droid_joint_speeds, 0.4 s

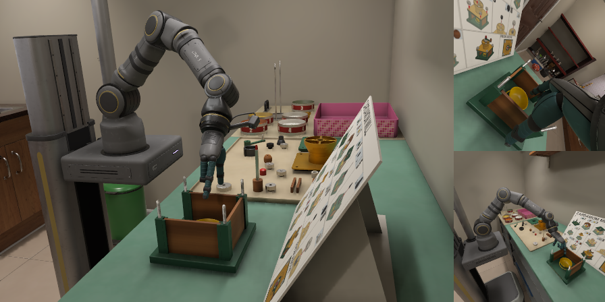R joints 2 38 -35 92 -28 39 82, 458 -335 901, -3 -10 -100, -1 -100 10, 59, tips 13 -10 103, 13 86 105, 5 36 63. Torso joints 508. Base. Camera 707 -1046 1203, -28 92 -29, 96 27 -6

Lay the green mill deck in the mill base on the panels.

[-0.08, -0.21, 0.00, 0.11, -0.08, -0.03, -0.14, 0.52, 0.001, 0.039, 0.003, -0.001, -0.038, 0.003, 0.000, 0.000, 0.000, 0.000, 0.000, 0.000, 0.000]
